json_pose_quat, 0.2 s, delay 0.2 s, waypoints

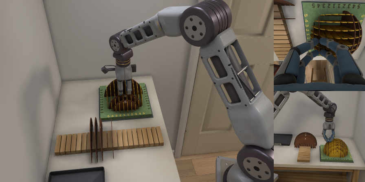R 820 -317 120, 1 -4 -100, 37 -93 4, 1, tips 18 -9 146, 18 8 146, -18 8 147, -18 -9 146. Base. Camera 566 536 854, 17 -75 -64, -97 -23 0
{"arm": {"position": [0.820, -0.317, 0.120], "rotation": [0.020, 0.982, 0.190, 0.000], "gripper": 0.001, "thumb": [0.018, -0.009, 0.146], "index": [0.018, 0.008, 0.146], "middle": [-0.018, 0.008, 0.147], "ring": [-0.018, -0.009, 0.146]}, "base": [0.000, 0.000, 0.000]}

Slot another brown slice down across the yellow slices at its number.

{"arm": {"position": [0.820, -0.289, 0.151], "rotation": [0.016, 0.943, 0.332, -0.001], "gripper": 0.004, "thumb": [0.018, -0.010, 0.146], "index": [0.018, 0.010, 0.146], "middle": [-0.018, 0.011, 0.147]}}
